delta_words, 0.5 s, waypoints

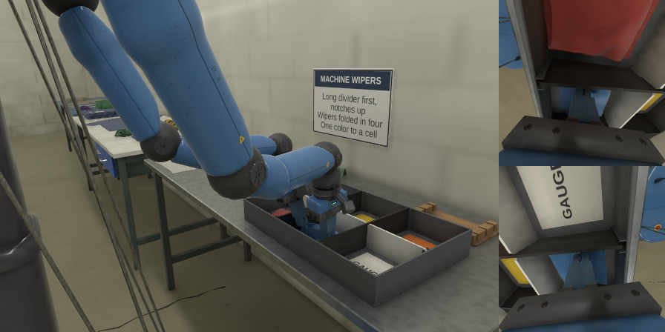R 186 451 851, 9 98 16, -84 16 -52, 3. L 129 452 941, 26 96 -14, 84 -15 52, 2. Base. Camera 512, -1 29 96, 100 5 0

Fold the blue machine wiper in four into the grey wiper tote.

R left 2 down 13 near 2 tipaway 0 close 2 L left 3 down 13 near 1 tipaway 0 close 2 B500500500
